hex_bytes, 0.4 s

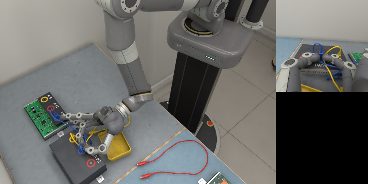R -189 773 389, -74 28 -61, -64 -1 77, 6, tips 0 -18 160, 30 127 155, 0 11 162, -30 126 156. Camera 1701, 1 77 63, 100 -1 0

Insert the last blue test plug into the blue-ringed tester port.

7A080181C800800800FFF800800800800800800800800800800800800
